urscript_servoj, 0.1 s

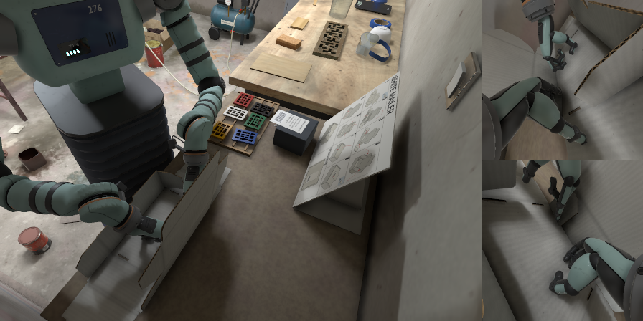R joints 28 24 -32 92 59 -77 16, 476 -100 -3, -3 -3 -100, 73 69 -4, 13, tips 14 22 88, 15 58 87, 5 36 60. L joints 27 17 -36 101 45 -84 21, 451 36 22, 12 11 -99, -66 75 0, 59, tips 13 10 103, 14 -86 105, 5 -37 63. Torso joints 325. Base. Camera 819 -175 665, -47 47 -75, 66 75 6
servoj([0.4922, 0.4236, -0.5504, 1.6113, 1.0331, -1.3507, 0.2872]) # right
rq_move(215) # right
set_thumb([0.014, 0.022, 0.088]) # right
set_index([0.015, 0.058, 0.087]) # right
set_middle([0.005, 0.036, 0.060]) # right
servoj([0.4714, 0.2929, -0.6368, 1.7613, 0.7890, -1.4606, 0.3650]) # left
rq_move(68) # left
set_thumb([0.013, 0.010, 0.103]) # left
set_index([0.014, -0.086, 0.105]) # left
set_middle([0.005, -0.037, 0.063]) # left
set_torso([0.325])
set_base([0.000, 0.000, 0.0000])

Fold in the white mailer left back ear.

servoj([0.4863, 0.4198, -0.5594, 1.5866, 1.0248, -1.3396, 0.2712]) # right
rq_move(205) # right
set_thumb([0.014, 0.019, 0.090]) # right
set_index([0.014, 0.059, 0.091]) # right
servoj([0.4728, 0.2938, -0.6354, 1.7593, 0.7889, -1.4558, 0.3624]) # left
rq_move(63) # left
set_index([0.013, -0.091, 0.103]) # left
set_middle([0.005, -0.037, 0.062]) # left
